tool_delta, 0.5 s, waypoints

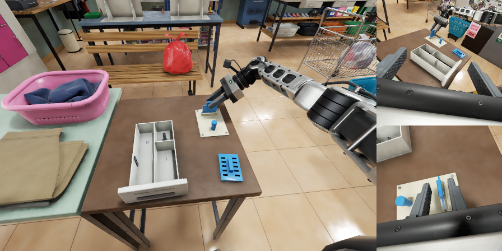R 90 386 515, -75 66 -7, -9 0 100, 30. L -315 174 132, 74 24 63, 65 0 -76, 110. Base. Head -14 45. Camera 1256, 0 71 71, 100 0 0

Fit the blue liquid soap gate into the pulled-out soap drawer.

R500501500500500500470 L500500500
